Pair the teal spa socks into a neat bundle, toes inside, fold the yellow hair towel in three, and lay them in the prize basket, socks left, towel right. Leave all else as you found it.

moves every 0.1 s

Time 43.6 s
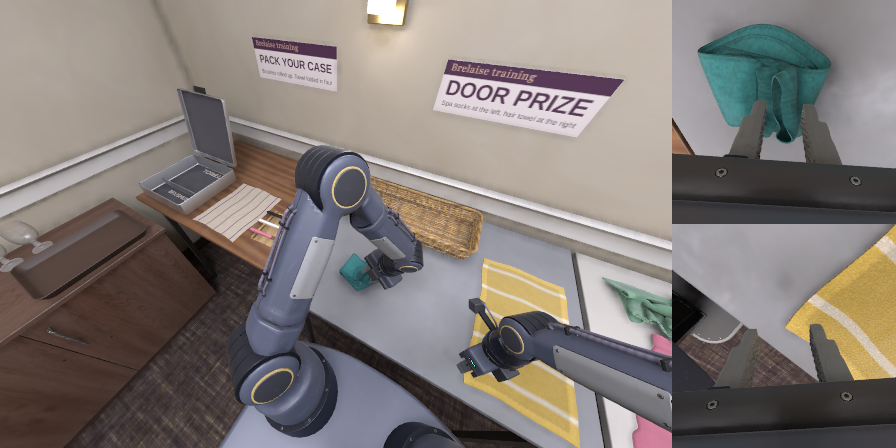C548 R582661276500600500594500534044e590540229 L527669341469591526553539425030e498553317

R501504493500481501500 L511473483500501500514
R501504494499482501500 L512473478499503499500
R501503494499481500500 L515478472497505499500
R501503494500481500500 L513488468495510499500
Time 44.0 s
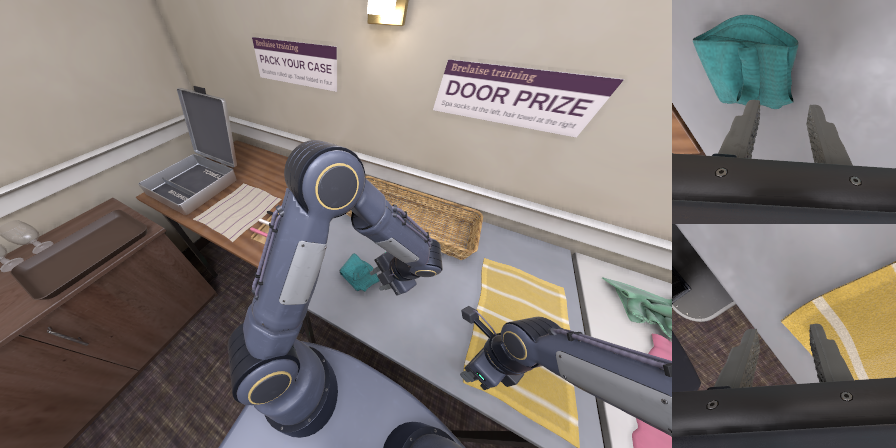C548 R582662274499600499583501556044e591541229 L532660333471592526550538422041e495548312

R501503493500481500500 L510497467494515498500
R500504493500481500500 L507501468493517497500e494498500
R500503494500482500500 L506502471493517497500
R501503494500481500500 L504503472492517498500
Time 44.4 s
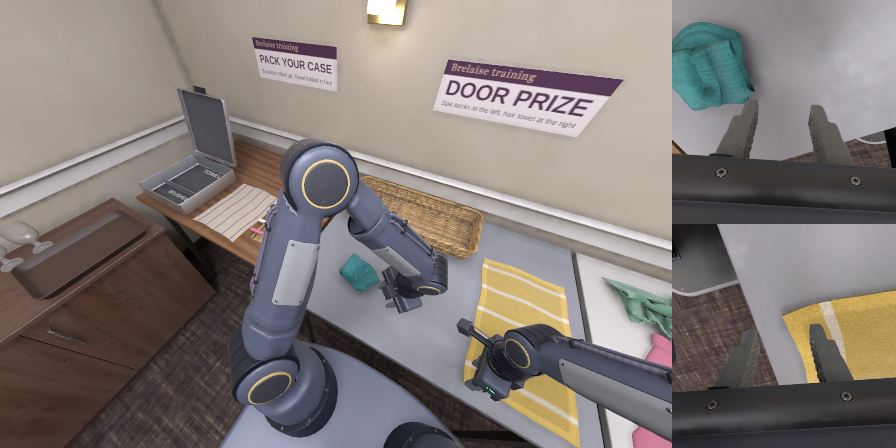C548 R583664271499600499562502578044e592541228 L536659318481596522529527408044e493547311

R501503494499481500500 L504503473492517498500
R501503493499482500500 L503503473492517497500
R501503494500485500500 L503504474493517497500
R500501496500491500500 L503504474493518497500
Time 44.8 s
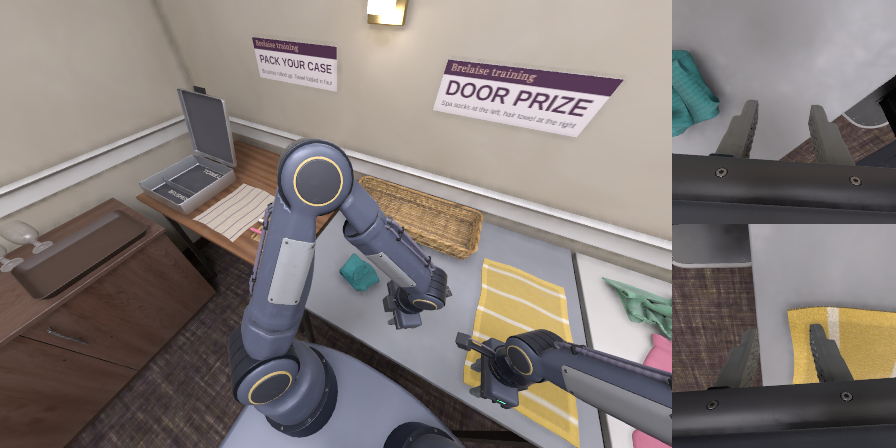C548 R584666269499600498543502590044e593542228 L538661309488598516509517402044e492547311

R499500499 L503504475493517497500
L502504476492517497500
L502505476492517497500
L502505475492517497500
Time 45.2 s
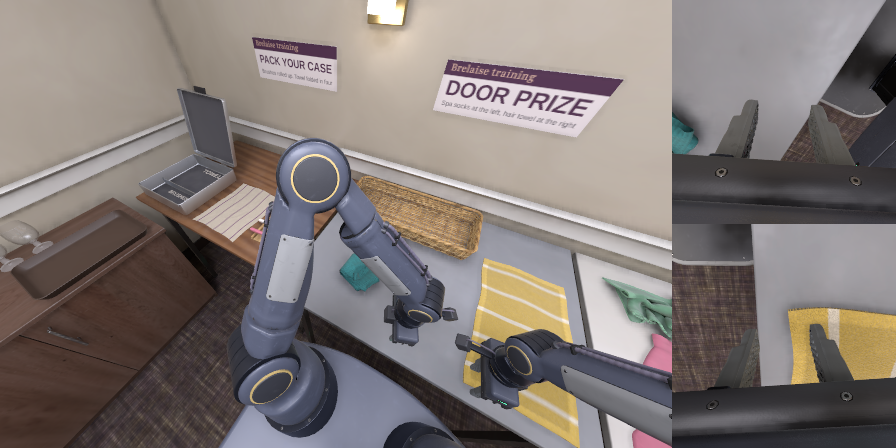C548 R584666269499600497540503591044e593542228 L539663297496600507481506402044e492547313

L502505475493517498500
L501506477493516498500
L501505481494513498500
L501502488496508498500
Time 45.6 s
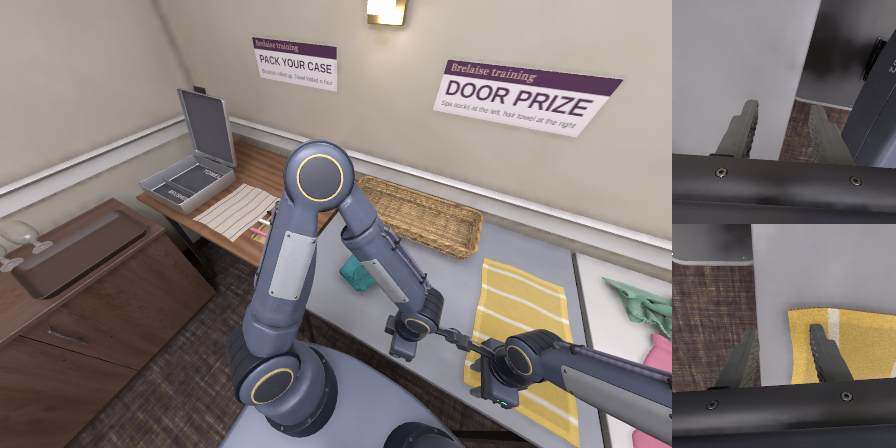C548 R584666269499600498540503591044e593542228 L540665289499600499462498407044e493550316

hold
L499500499
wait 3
L499500500
hold
L498500500
hold
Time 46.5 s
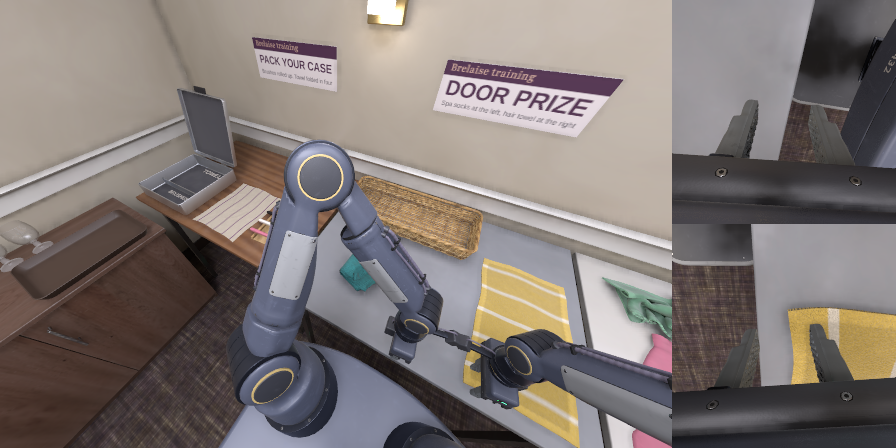C548 R584666269499600498540503591044e593542228 L540666288499600497460497408044e493550316

hold
hold
B501497499
B504487495
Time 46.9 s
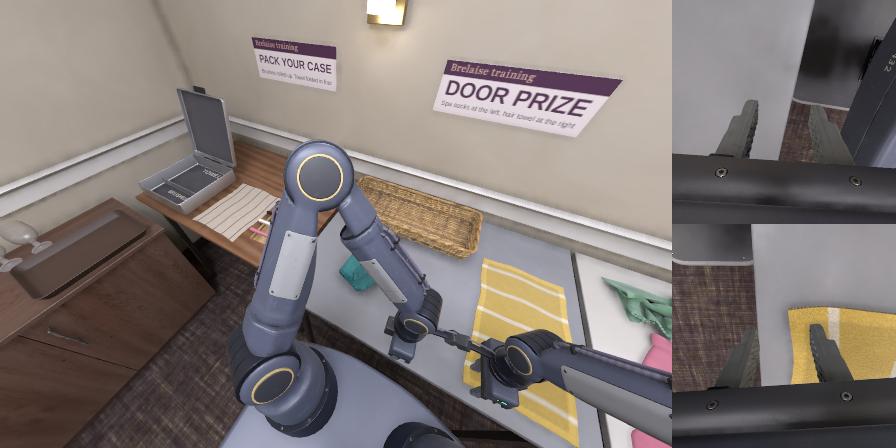C548 R584666269499600497541503591044e594542228 L540666288500600497460497408044e493550316

B508473490
B512460485
B516449481
B518443478
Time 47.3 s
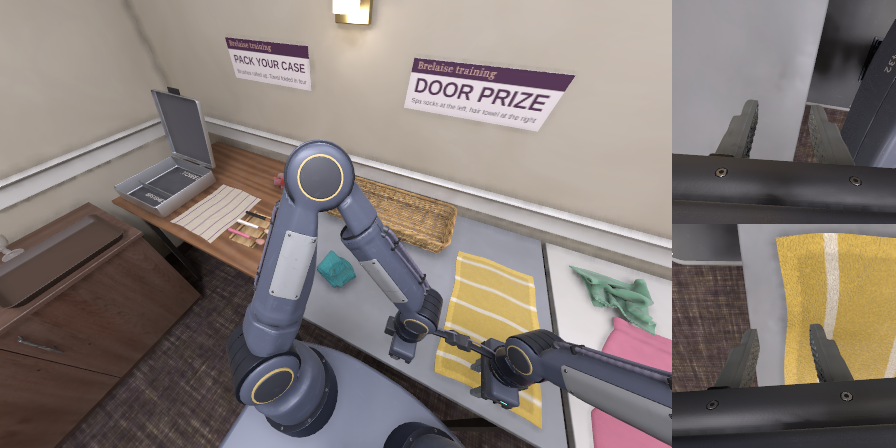C548 R584666269499600497541503591044e591542229 L540666288500600497460497408044e490550317

B518441477
B517443478
B515450481
R497498500500500500500 L497499500 B513458484
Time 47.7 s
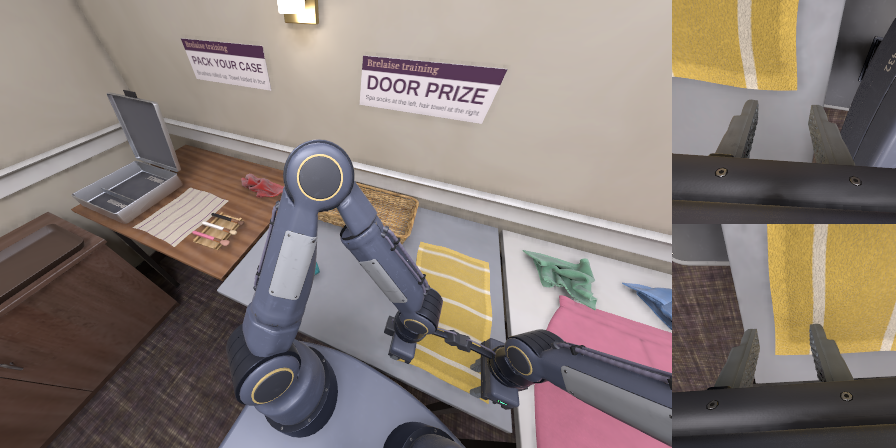C548 R583666269499600498540503591044e590542229 L540666288499600497460497408044e490550317

R499499500 B509472489
B504486494
hold
hold
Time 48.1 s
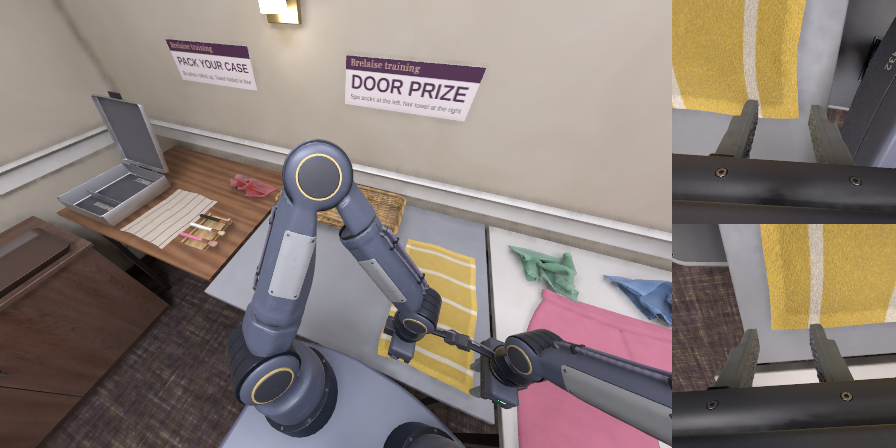C548 R583666269499600498540503591044e593542228 L539665288499600497460497408044e493550316

hold
hold
hold
hold
hold
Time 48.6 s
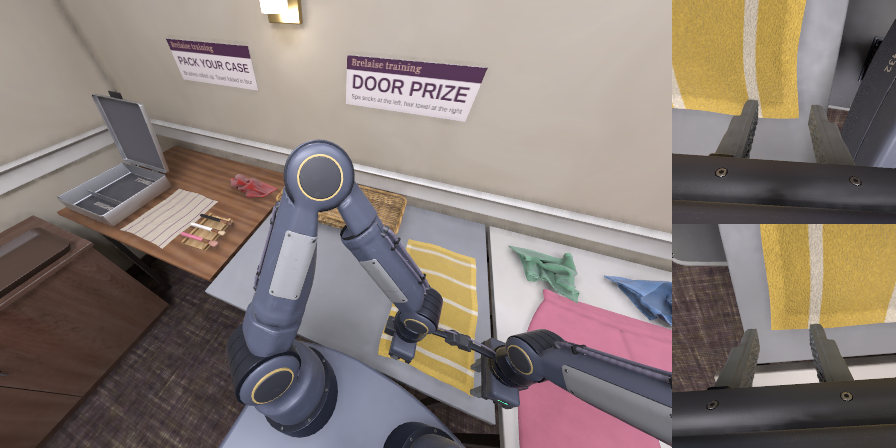C548 R584666269499600497540503591044e593542228 L540666288499600497460497408044e493550316

R495509501500501500500 L496509499500501500500
R492519503 L494519498500502500500
R492525503500501500500 L494526498
R495526502 L496527499500501500500
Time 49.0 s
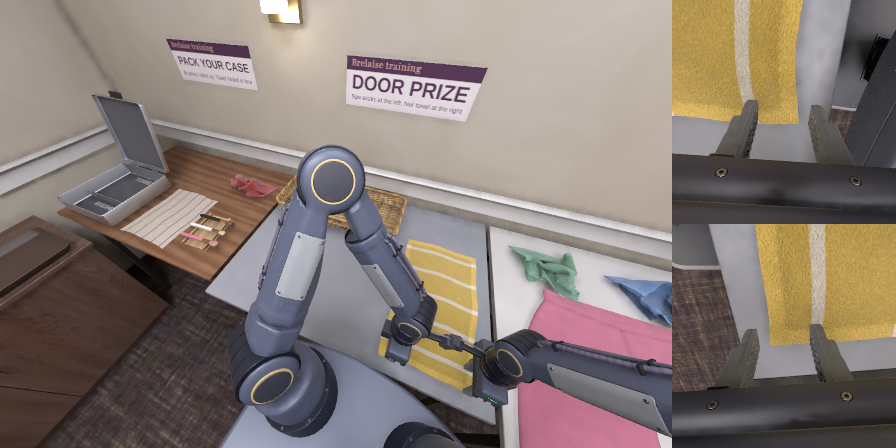C548 R582672270499600497542503591044e597545237 L538672288499600497458497409044e498553317

R497524500 L497524499
R498519500 L498519499
R498511499 L499511499
R499503500
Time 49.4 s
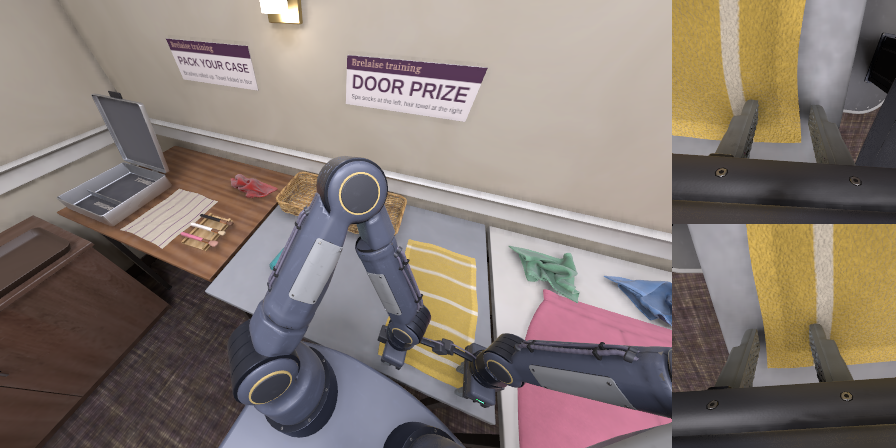C548 R581680270499600497542503591043e598549247 L538680288499600497458497409044e505556316

R501503503 L501503503
R503502507500500500460 L503502507500500500460
R504502509500500500460 L504502510500500500460
R504502508499500500460 L503503509500500500460
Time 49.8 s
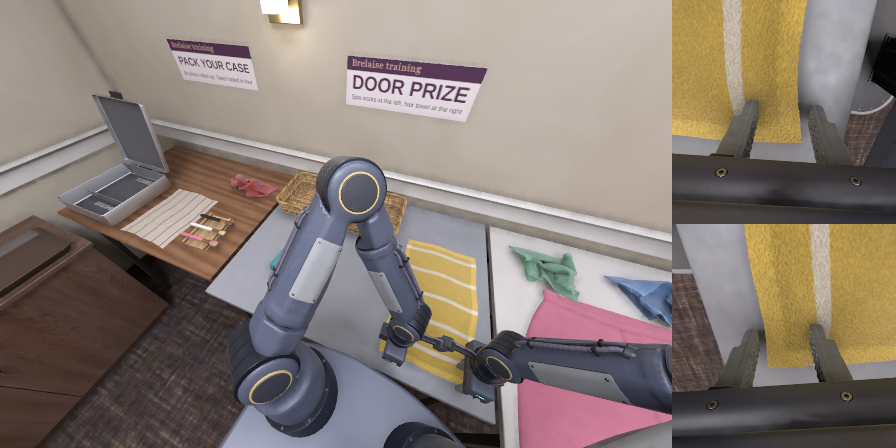C548 R582680273499600499542502591043e599550248 L539680290500600498458498409044e505556317

R503502506 L502503507
R501503503499500501490 L500503503499500501490
R500502500499500501490 L499503501499500501492
R500502500500500500490 L500503501499500501490
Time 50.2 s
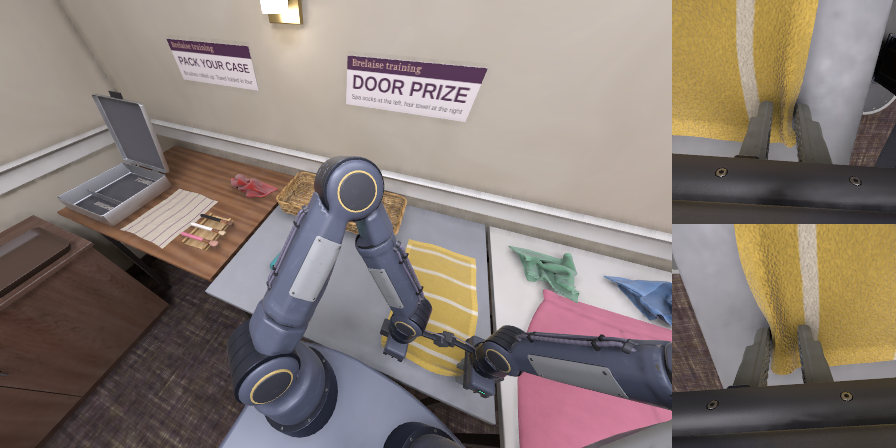C548 R583680275499600498542502591023e600550249 L540680292499600498458498409020e505557318

R500503500499500500490 L500503501499500500490
R500502500499500500490 L499503501500500500490
R499502499499500501491 L499503500500500500491
R499503498499500501495 L498502499500500501495
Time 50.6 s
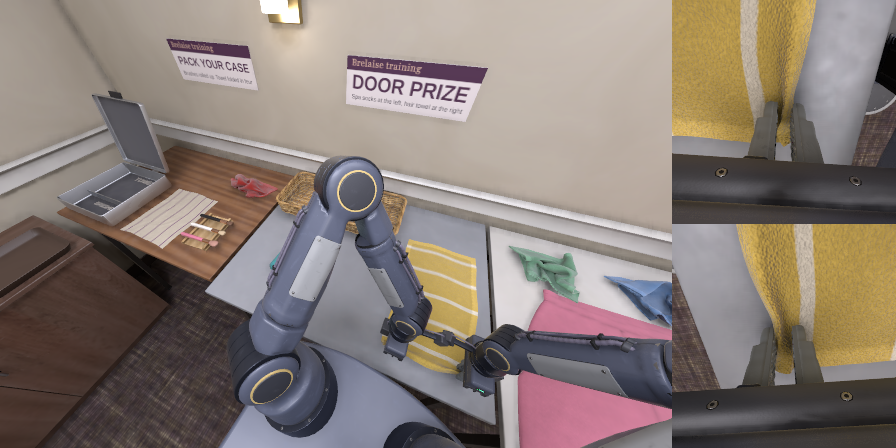C548 R583680275499600498542502591014e600550249 L540680292500600498457498410009e504557318

R499502498500500500493 L498503499499500501495
R499502498500500500493
hold
hold
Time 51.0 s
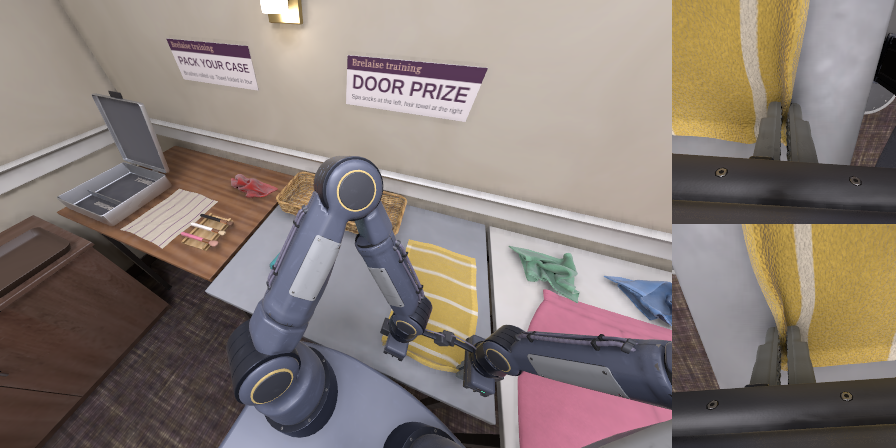C548 R583680275499600499542501591005e600550248 L540680292499600498457497410005e504557319

hold
R499503498499500500490
hold
hold
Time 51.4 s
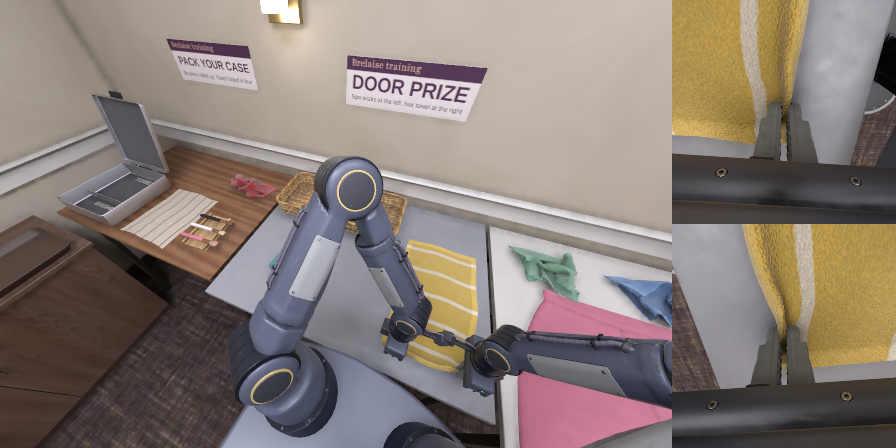C548 R583680275499600499542501591004e600550249 L540680292499600498457497410005e504557319

R502491502498500501500 L501491504
R504480507497500501500 L503480509498500501500
R507471515496500502500 L507470516496499502500
R509466521494500503500 L509466523494500503500
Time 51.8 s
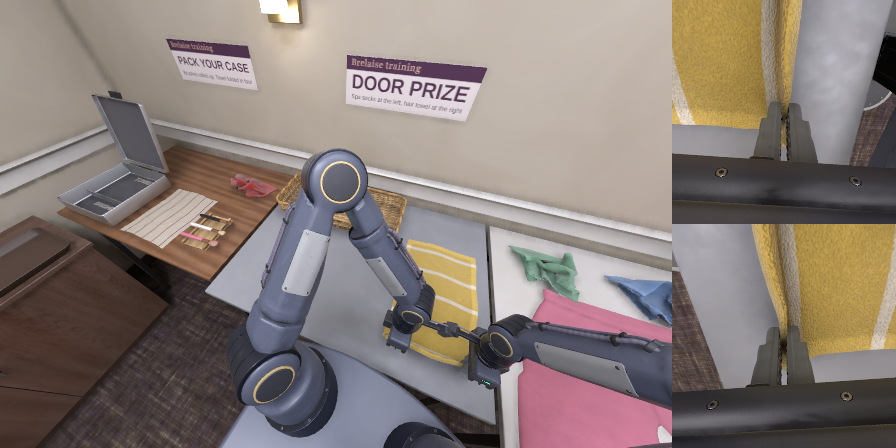C548 R585673279498600495542505591004e600548242 L542673296498600495458494409005e497556322

R512467528492500504500 L513467530492500504500
R515470534490500505500 L516471536490500504500
R517478538488500505500 L518479540489500505500
R518487540488500505500 L519488543488500506500
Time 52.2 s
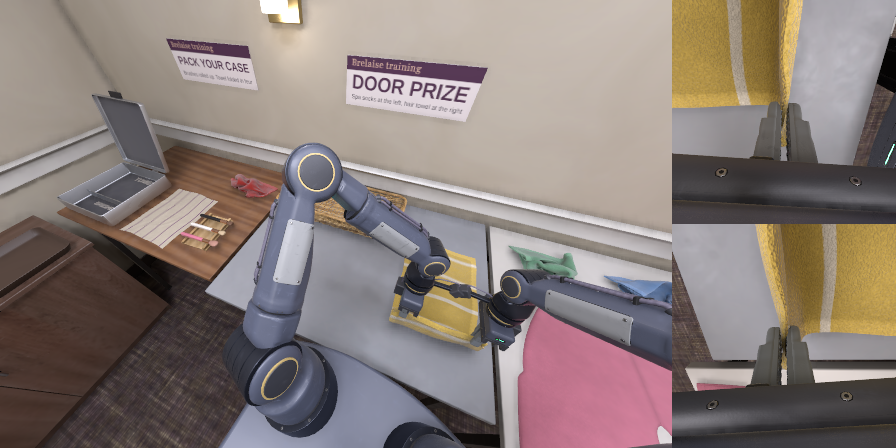C548 R591661292491598482541520589004e603551245 L549661310492598482459480411004e489560330

R518500541489500505500 L519500543488500506500e512536526
R518512540490500505500 L519511541490500505500
R517519536490500504500 L517519538491500504500
R514522531492500503500 L515522533492500503500
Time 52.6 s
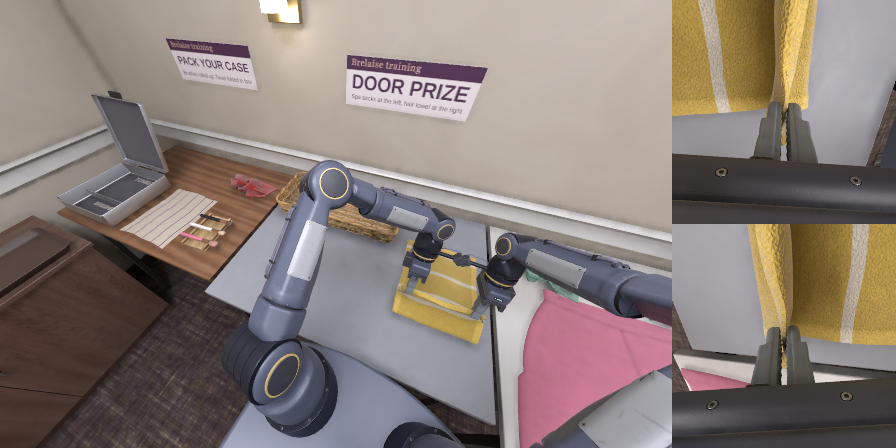C548 R599665309484593466539537584004e608566263 L557665328484593466461463416004e495576339

R511523524494500502500 L511523526494500503500
R509522519495500502500 L509522520496500502500
R506520514496500501500 L506521514497500502500
R504519510497500501524 L504519510497500502524
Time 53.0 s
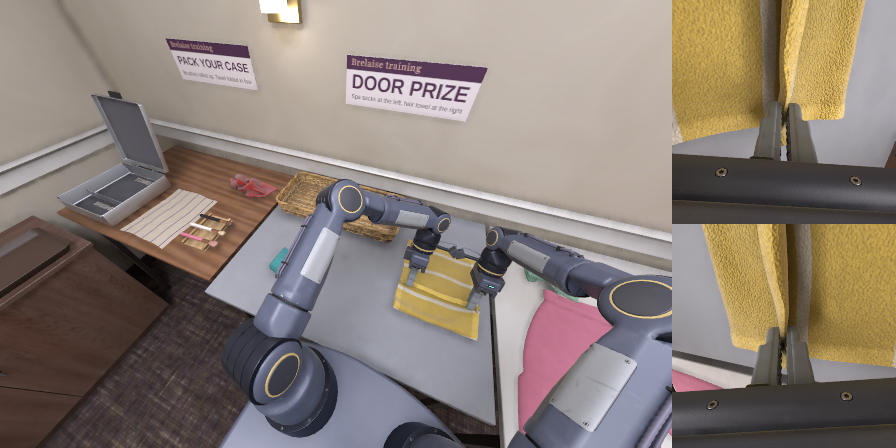C548 R603674317481589459537545581004e609580275 L561674337481589459462455419004e503589342

R502511505 L502511505
hold
R500499499500500500500
hold
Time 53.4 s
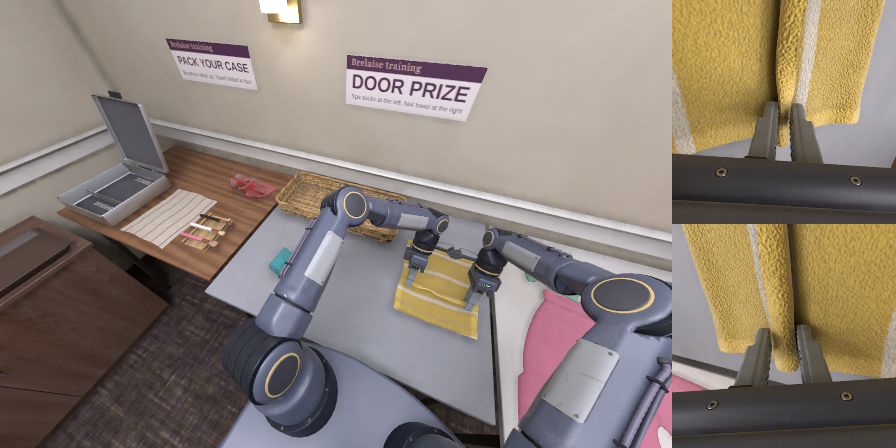C548 R603677319480588458537547580022e609583277 L561677338480588457463453420010e504593343

hold
hold
hold
hold
R500499501 L500499501
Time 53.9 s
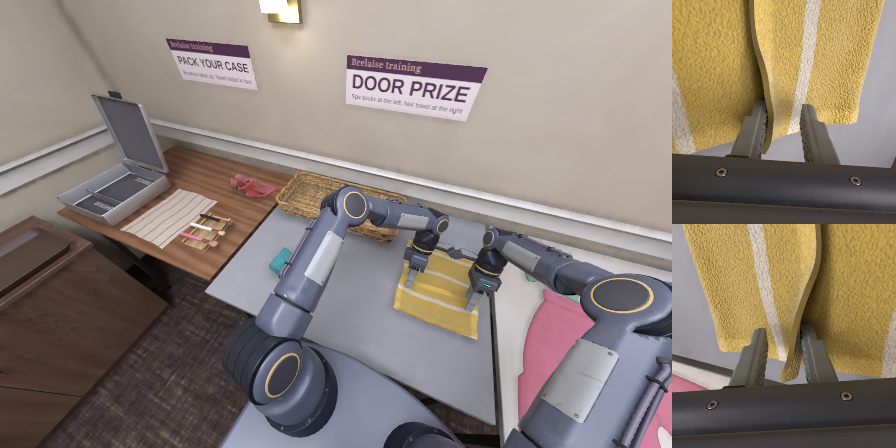C548 R604677319480588457537547580028e609583277 L561677338480588458463453420028e505593343

R503497508501500499500 L504497508501500499500
R507495516503500498516 L508495517503500498516
R510492523505500498500 L510492523505500498500
R511488526506500497500 L511489525506500497500
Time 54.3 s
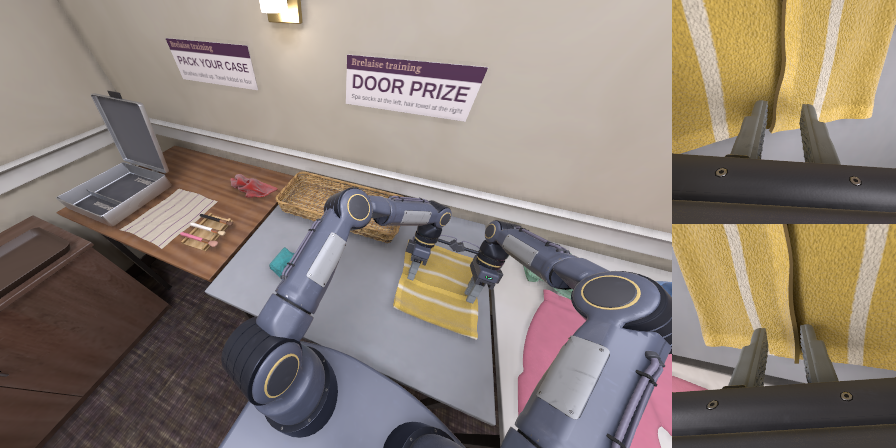C548 R607675326482591462538542582028e608585279 L565675346482591462462458418028e507593342

R513482530510500495500 L513482530510500495500
R516477536513500494500 L515477536513500494500
R519480542516500493500 L519481541516500493500
R521490545517500492500 L521490545516500492500
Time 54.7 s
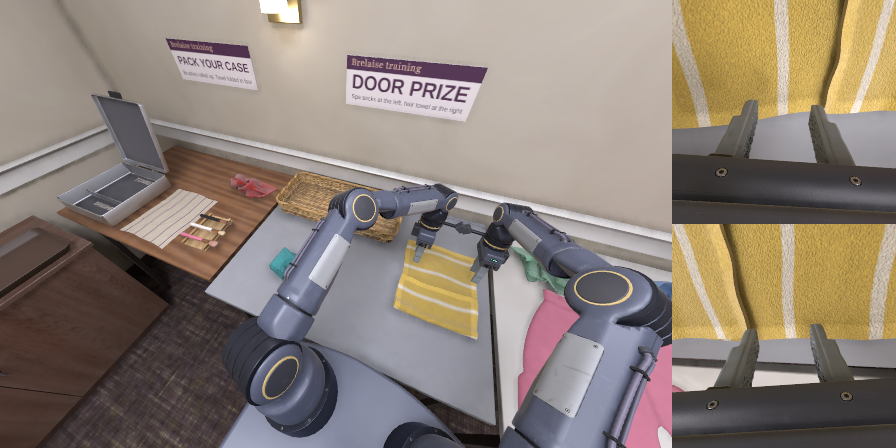C548 R613667340489597477541525588044e605584281 L571668360489597477459475412044e509591339

R521497546516500492500 L521496546516500492500
R520498545515500493500 L520498545516500493500
R516499536513500494500 L517499536513500494500
R512499525510500496500 L511500525509500496500
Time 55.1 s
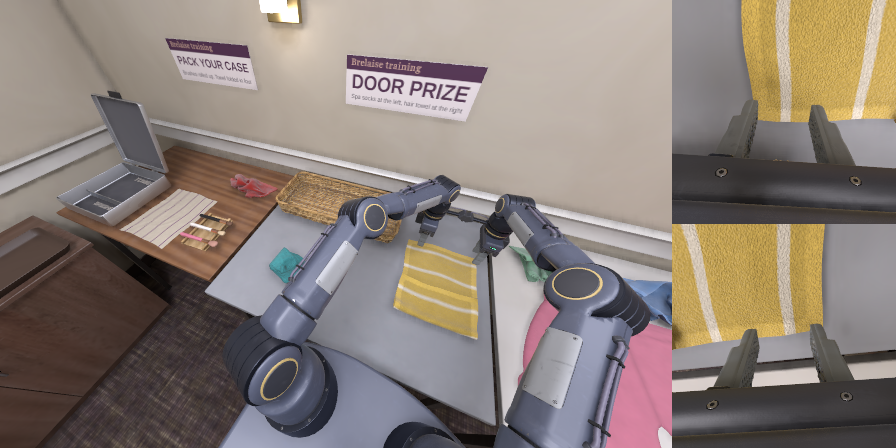C548 R622667359500600500542501591044e603589285 L580667379500600499458499409044e515595337

R506499513505500497500 L505500513505500498500
L502500504
R499499500 L499499500501500499500
hold
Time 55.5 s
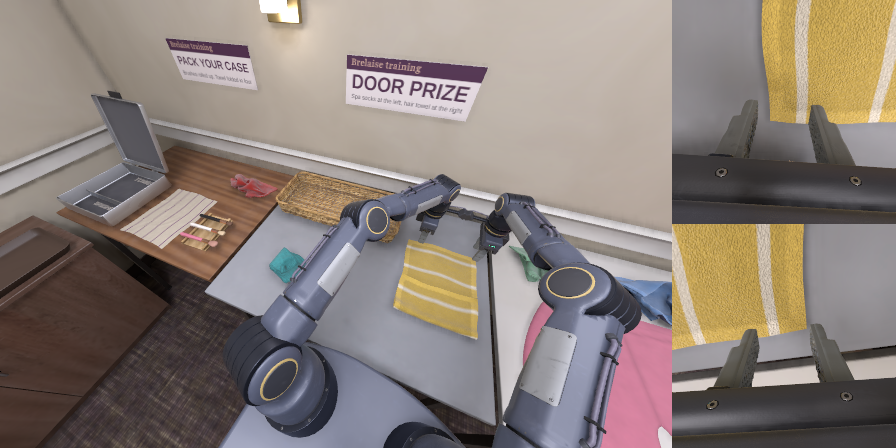C548 R623666362501600502542498591044e602590286 L581667381501600502458503409044e516597336

hold
R498509503500497500500 L496509500500497500500
R497518507500495500500 L493518502500495500500
R496524508500495500500 L492524502500495500500
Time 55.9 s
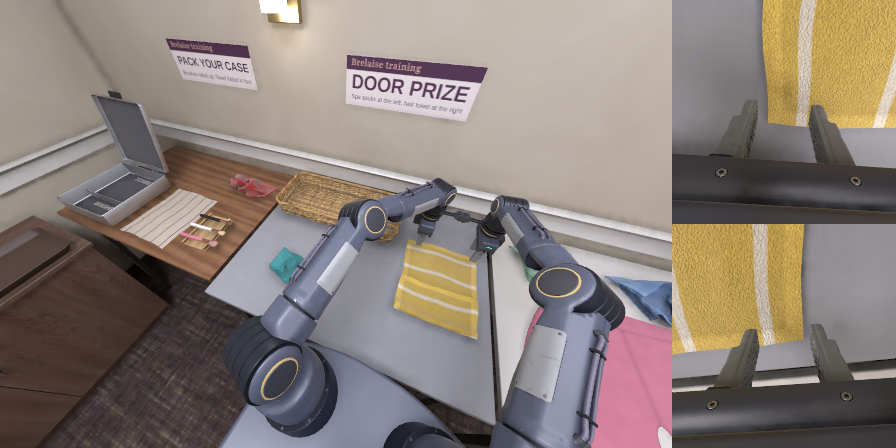C548 R623672364501600502538498593044e601594288 L580672382501600502462503408044e515597337

R497523505501497500500 L494524501500497500500
R498522501 L497522499500498500500
R499518499 L499518499
R499511499 L499510499
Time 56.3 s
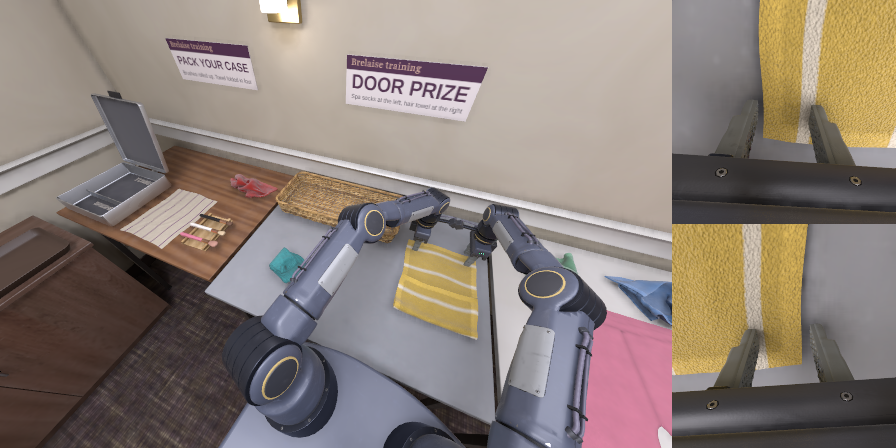C548 R622680365501600503536497593044e601600290 L579680382501600502464503407045e515601339

R500503498
R498502495 L497502496e496503504
R497502491500500500460 L496502492500500500460e493497504
R496502489500500500460 L495503490500500500460
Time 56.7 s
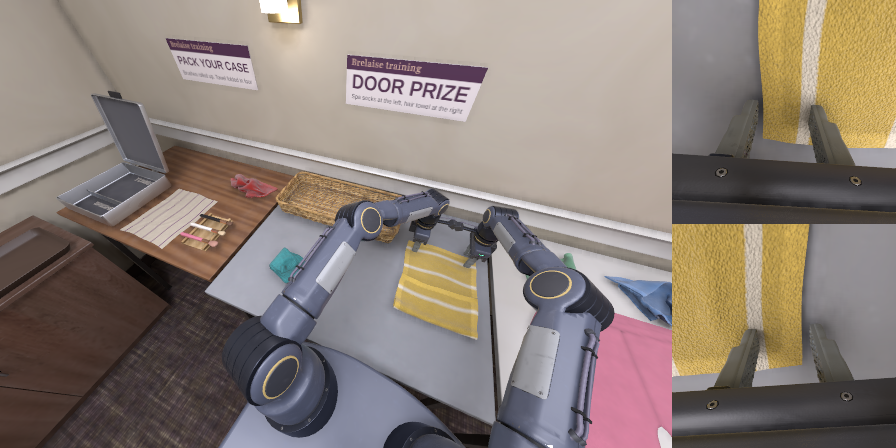C548 R622680364501600503536497593044e602598289 L579680381501600502464503407044e513601340

R496502489500500500460 L495503489500500500490
R497503491 L496503491500501500490
R497503493500500500460 L497503494500501500490
R499502497500500500490 L498503498501500500490
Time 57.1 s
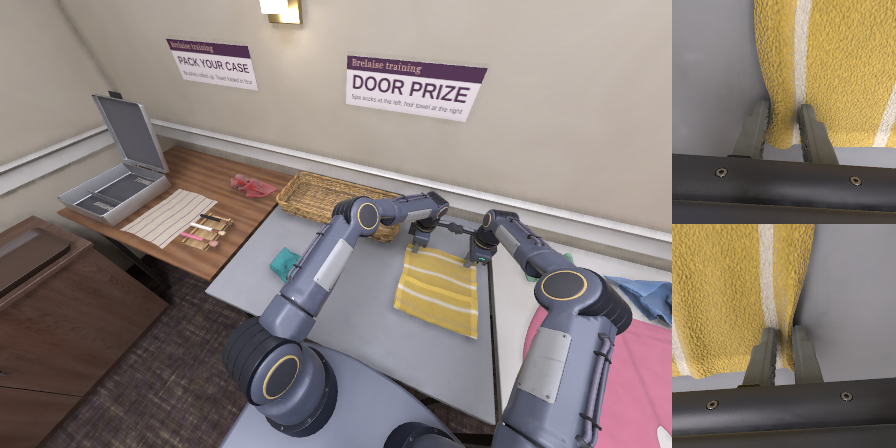C548 R621680361501600503536497593008e604595288 L578680378501600502464502407033e512598341

R499502499500500500493 L499503498500500500490
L498503498500500500490
L499503500501500500490
L499503500501500500494
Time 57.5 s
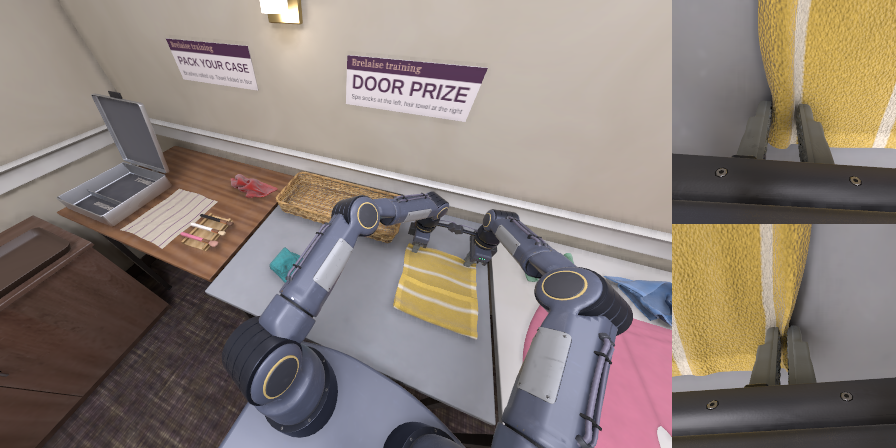C548 R621680361501600503536497593006e604594287 L578680378502600503464503407023e511597341

L499503498500500501490
L498503499500500500491
R499502499500500500490 L499503500500501500495
hold
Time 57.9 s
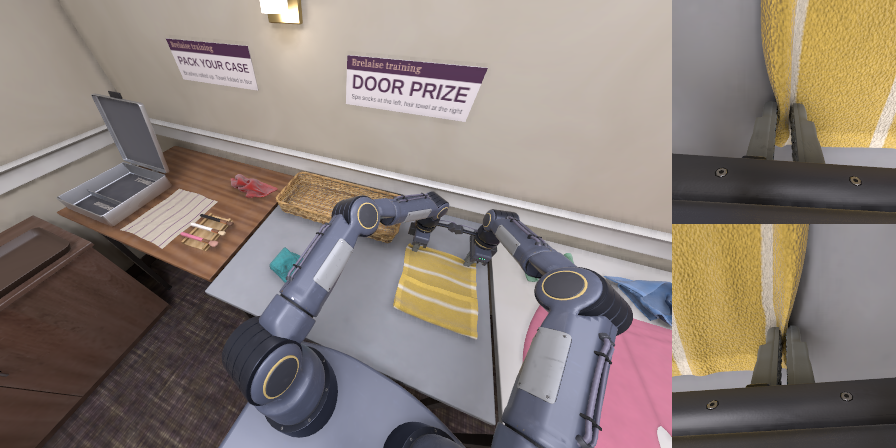C548 R621680361501600503536497593004e604594287 L578681378501600502464502407010e511597340

L499503499500500500494
hold
hold
hold
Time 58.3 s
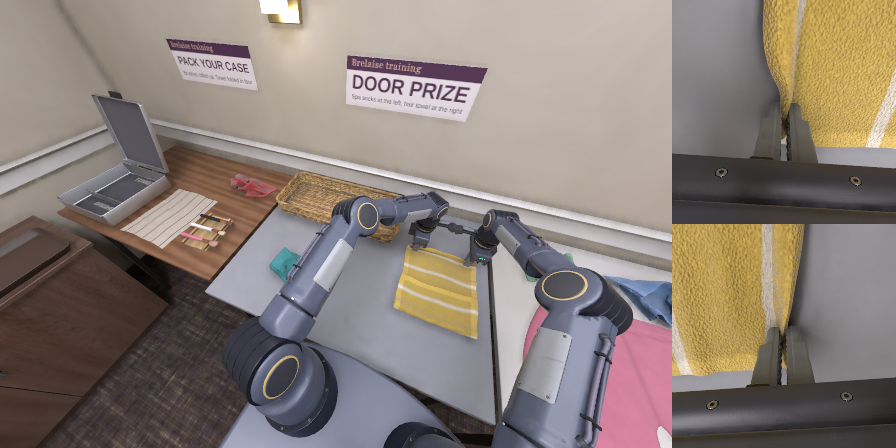C548 R621680361501600503536497593004e604594287 L578680378502600502464502407006e511598341

R498491495 L497491496501500500500
R496479491501500499500e505481488 L495479491502500500490
R494467484503500499500 L493467485504500499500
R491462478505500498500 L491462478504501499500
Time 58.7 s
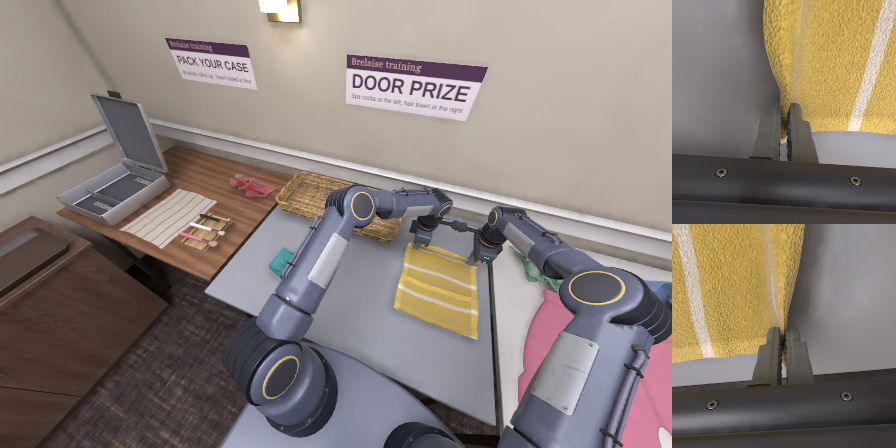C548 R619671356502600506536494593004e605586282 L575671373502600506464506407004e507589339

R489462471506500498500 L488461471506500498500
R487466466507500497500 L486466466508500497500
R485469461509500497500 L484470461509500496500
R483475457510500496500 L483476457510500496500
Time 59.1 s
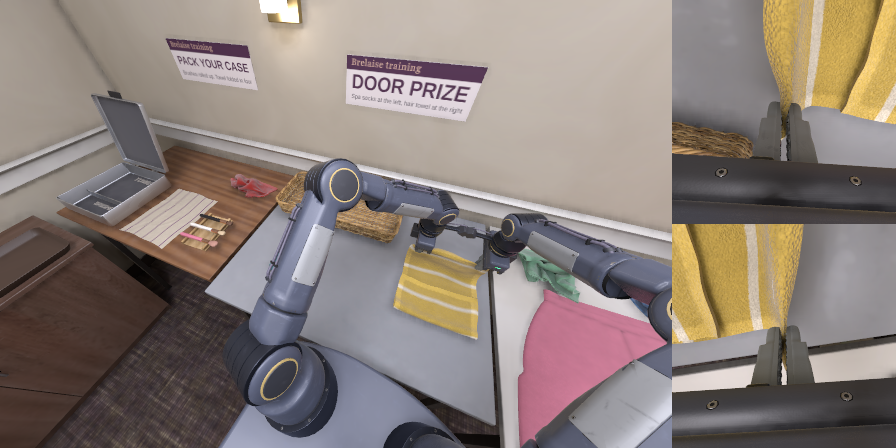C548 R614657342507598517535481592004e605565265 L570658359507598517465519408004e498568333

R482487455511500496500 L482487455511500496500e484463475
R481499453510500496500 L481498453511500496500
R482511454509500496500 L481510454509500497500
R483518458509500496500 L482518457508500497500
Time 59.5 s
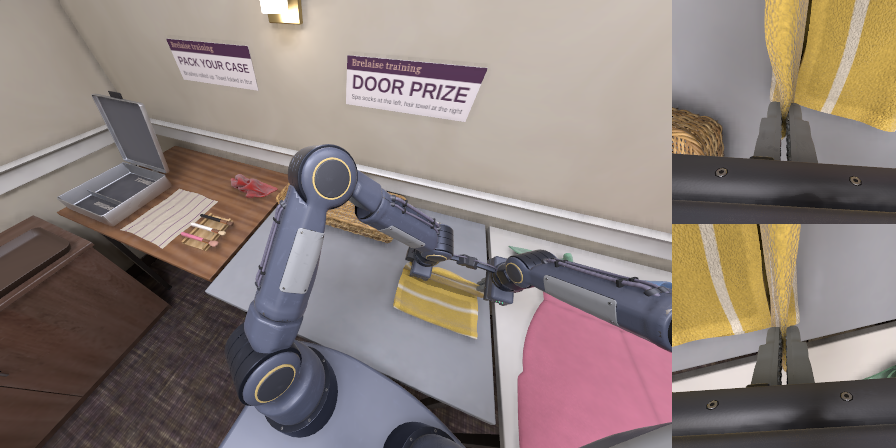C548 R608657326512595530534467588004e600551248 L564657343512595530466533412004e494555322

R485523463508500497500 L484523462508500497500
R487522470507500498500 L487522469507500497500
R491517479505500499500 L491517479505500498500
R493512487e485498513 L495511489
